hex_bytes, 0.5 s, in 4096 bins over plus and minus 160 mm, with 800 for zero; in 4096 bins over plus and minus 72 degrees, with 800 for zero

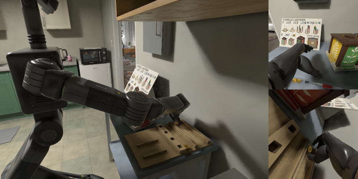R 245 503 787, 40 91 15, -36 0 93, 23, tips 15 20 124, 15 73 125, 6 43 74, -9 40 66, -21 39 59. L -173 429 965, 64 71 -28, -63 29 -72, 96, tips 15 12 123, 21 -106 124, 4 -106 125, -13 -107 122, -28 -104 102. Base. Camera 540, -1 35 94, 100 2 0

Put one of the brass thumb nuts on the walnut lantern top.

82D7FF869800800800CA380282D7FE7F97D8807800800800800800800800800800800800800800800800000800800800800800800800800800800800800800800800800800800
